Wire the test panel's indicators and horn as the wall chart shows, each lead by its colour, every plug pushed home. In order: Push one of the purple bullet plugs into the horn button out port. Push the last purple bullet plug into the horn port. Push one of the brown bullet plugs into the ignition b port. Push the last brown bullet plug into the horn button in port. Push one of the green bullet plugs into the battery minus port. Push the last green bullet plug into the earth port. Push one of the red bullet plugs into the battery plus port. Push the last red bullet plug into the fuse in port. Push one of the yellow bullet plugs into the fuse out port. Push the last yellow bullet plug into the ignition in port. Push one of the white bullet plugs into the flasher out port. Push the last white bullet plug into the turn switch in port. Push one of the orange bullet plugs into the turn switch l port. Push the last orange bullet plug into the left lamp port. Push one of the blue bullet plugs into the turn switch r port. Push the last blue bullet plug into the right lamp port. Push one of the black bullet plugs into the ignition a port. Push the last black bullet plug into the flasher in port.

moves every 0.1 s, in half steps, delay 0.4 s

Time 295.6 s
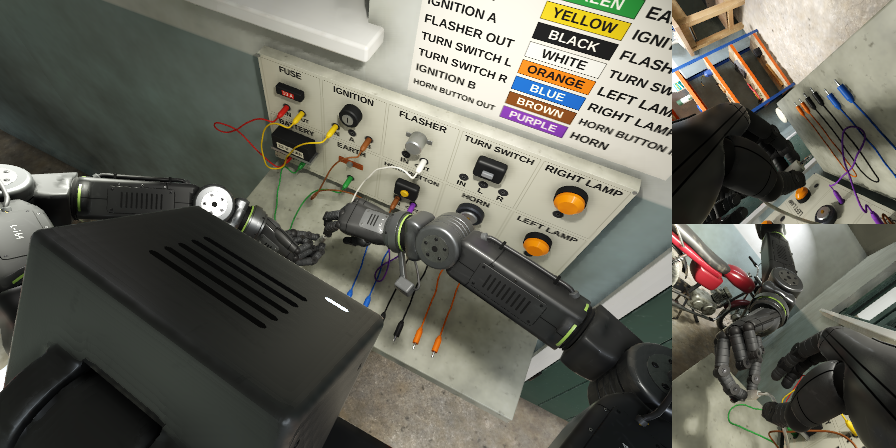C558 R494663346461587531419452533021t512523605i520556606m506557605r492534555l482533550e581632273 L484676350582539542468470590007t514472605i519453606m505453605r491464547l482465543e375624335

R496506500e497498506
R492514503498498498500 Lt500485495
R487524507496498498500
R485530509496498496500
R483534512496498498500
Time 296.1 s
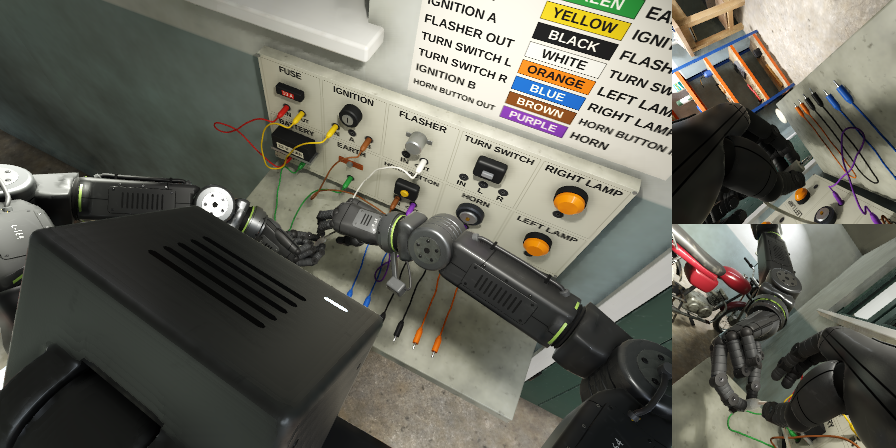C558 R492663347460586531420451534021t512523605i520556606m506557605r492534555l482533550e580633274 L484677350582539542468470590007t514472605i519453606m505453605r491464547l482465543e375624335

R483534510
R487528507
R490520505t500504500i500496500m500498500
R496510500t500506500i500494500m500495500
R498506498i500494500
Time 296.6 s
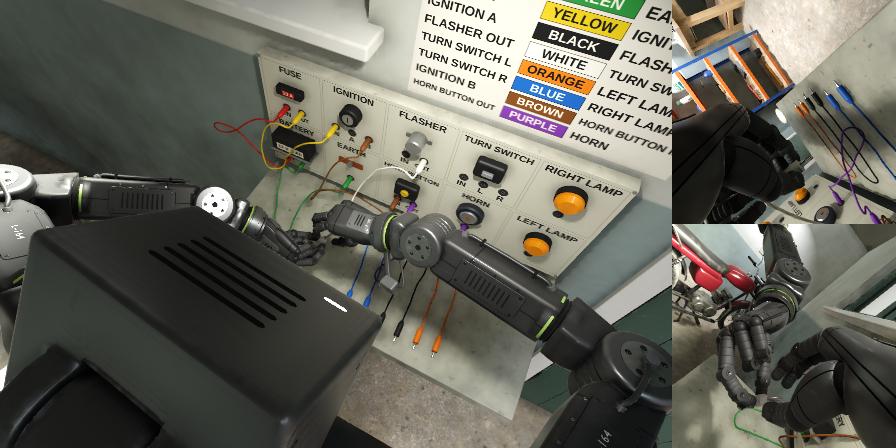C558 R489668349461588528419453534021t512523605i520556606m506557605r492534555l482533550e577635278 L484677350582539542468470590007t513472605i519453606m505453605r491464547l482465543e375624335

R500502498t500506500i500494500m500495500
Rt500506499i500494499m500495500
Rt501501499i500494499m500495500
Ri500494499m500495500
Ri500499500m500495500
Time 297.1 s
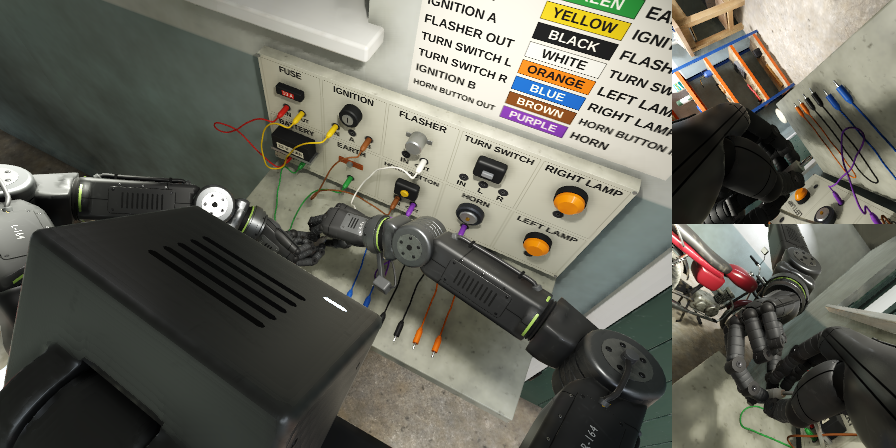C558 R487673350461588528418453534013t512527605i520551606m506553605r492534555l482533550e575638279 L484677350582539542468470590007t513472605i519453606m505453605r491464547l482465543e375624335

Ri500501500
Rt501507499i499498499m499499499
Rt501511497i499495498m499498498r500500498l500500498 Lt499485495i499508497
Rl501500498 Lt500493498i500504499m500503499
Rm500496498r500500497 Lt501500500i499500500m500500501
